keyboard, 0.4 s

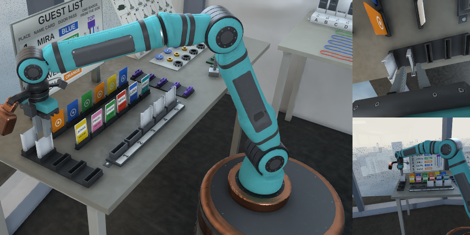R -362 779 1026, 0 100 0, 87 0 -50, 24. Camera 1666, 3 57 82, 100 -6 0

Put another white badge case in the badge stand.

> d1 f24
